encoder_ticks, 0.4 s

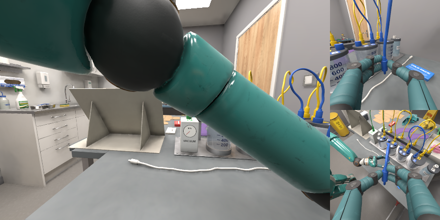R joints 106 112 -77 88 -41 80 -135, 433 -435 391, 44 54 -71, 77 -64 0, 6, tips 0 -12 144, 12 11 146, -12 12 146. L joints 101 -6 -112 59 -15 -51 -140, 558 -313 118, 77 -64 -4, -64 -76 -9, 7, tips 0 12 144, 12 -12 146, -12 -13 146. Torso joints 477. Base. Camera 198 22 241, 96 24 -14, 24 -97 0
3259,3318,1174,3044,1581,2953,510,6,0,-12,144,12,11,146,-12,12,146,3192,1982,779,2721,1873,1470,458,7,0,12,144,12,-12,146,-12,-13,146,477,0,0,2048

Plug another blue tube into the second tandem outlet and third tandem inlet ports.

3259,3320,1174,3045,1582,2953,509,0,0,13,130,12,-9,137,-12,-11,136,3193,1982,779,2723,1873,1469,458,0,0,-14,129,12,9,136,-12,8,136,477,14,-39,2025
